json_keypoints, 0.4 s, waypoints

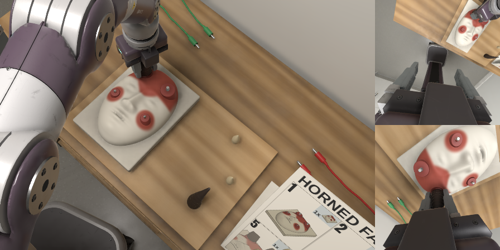R 550 -118 102, 0 0 -100, -81 58 0, 30. L 348 39 365, 0 0 -100, 0 -100 0, 94. Base. Camera 194 -343 857, 34 10 -94, 42 -91 6
{"right": {"points": [550.4, -117.8, 221.7, 570.9, -132.7, 101.7, 529.9, -103.4, 101.7]}, "left": {"points": [348.3, 38.6, 484.5, 348.2, -18.3, 364.4, 348.2, 95.7, 364.6]}, "base": [0.0, 0.0, 0.000]}

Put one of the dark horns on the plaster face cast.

{"right": {"points": [552.0, -117.2, 221.7, 566.2, -160.1, 101.7, 537.1, -74.6, 101.7]}, "left": {"points": [348.7, 38.5, 484.3, 348.6, -18.3, 364.3, 348.6, 95.7, 364.4]}, "base": [0.2, 0.0, 0.000]}
